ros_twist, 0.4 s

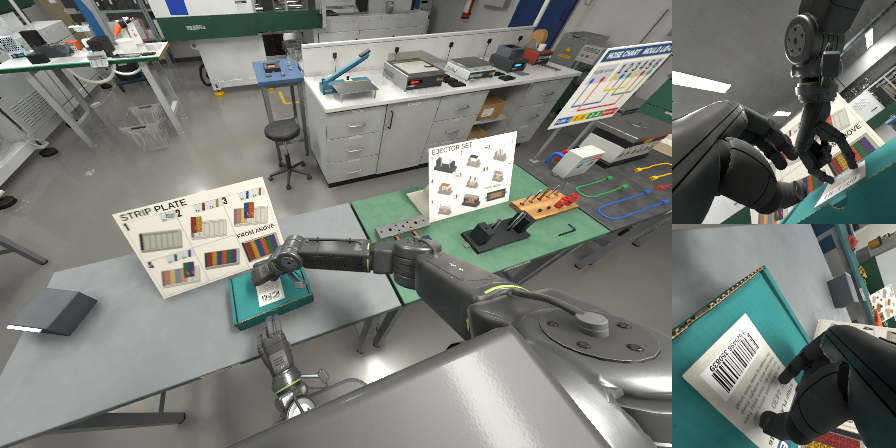R 488 74 76, 31 2 -95, -4 100 1, 17, tips 11 19 104, 12 61 105, 6 37 63, -8 33 55, -18 33 50. L 339 65 114, 86 9 -50, -49 -10 -87, 18, tips 12 -24 105, 20 -54 105, 5 -55 105, -8 -34 55, -18 -33 50. Base. Head -19 50. Camera 123 -25 729, 61 -21 -77, -33 -95 0

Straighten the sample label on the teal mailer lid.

right_twist: {linear: {x: 0.006, y: 0.004, z: 0.018}, angular: {x: 0.01, y: 0.00, z: 0.01}}
right_gripper: {position: 0.018}
right_thumb: {thumb_x: 0.000, thumb_y: 0.000, thumb_z: 0.000}
right_index: {index_x: 0.000, index_y: 0.000, index_z: 0.000}
right_middle: {middle_x: 0.000, middle_y: 0.000, middle_z: 0.000}
right_ring: {ring_x: 0.000, ring_y: 0.000, ring_z: 0.000}
right_little: {little_x: 0.000, little_y: 0.000, little_z: 0.000}
left_twist: {linear: {x: 0.001, y: -0.001, z: 0.000}, angular: {x: 0.00, y: 0.00, z: 0.00}}
left_gripper: {position: 0.018}
left_thumb: {thumb_x: 0.000, thumb_y: 0.000, thumb_z: 0.000}
left_index: {index_x: 0.000, index_y: 0.000, index_z: 0.000}
left_middle: {middle_x: 0.000, middle_y: 0.000, middle_z: 0.000}
left_ring: {ring_x: 0.000, ring_y: 0.000, ring_z: 0.000}
left_little: {little_x: 0.000, little_y: 0.000, little_z: 0.000}
cmd_vel: {linear: {x: 0.000, y: 0.000}, angular: {z: 0.000}}
head: {pan: 0.00, tilt: 0.00}
